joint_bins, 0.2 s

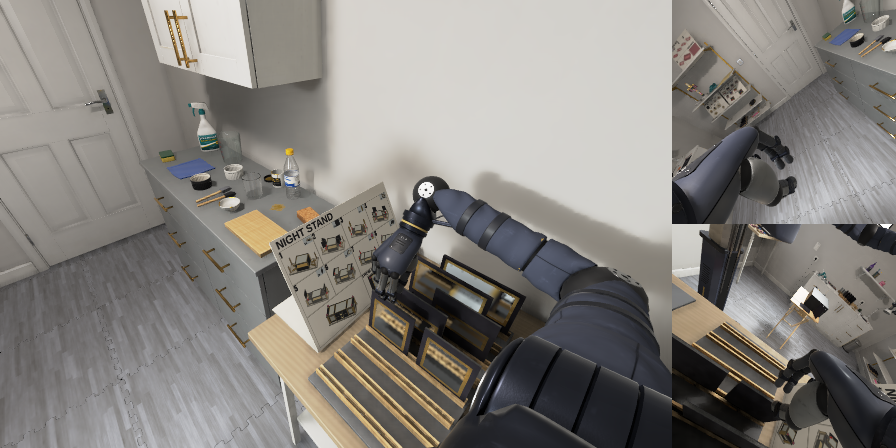R joints -10 70 18 94 108 -98 -88, 359 -464 192, 0 1 -100, -2 100 1, 17, tips 15 31 125, 24 63 125, 6 63 125, -10 40 66, -22 39 59. L joints 101 25 -88 73 64 -76 56, 703 125 379, 5 2 -100, -99 -10 -6, 17, tips 15 -31 125, 24 -63 126, 6 -63 126, -10 -40 66, -22 -39 59. Torso joints 760. Base. Head -43 35. Camera 115 -61 689, 60 -56 -57, -68 -73 0

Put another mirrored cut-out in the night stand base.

128 126 126 127 126 130 126 45 128 128 128 128 128 128 128 128 128 128 128 128 128 128 128 128 128 128 128 128 128 128 45 128 128 128 128 128 128 128 128 128 128 128 128 128 128 128 128 128 128 128 128 128
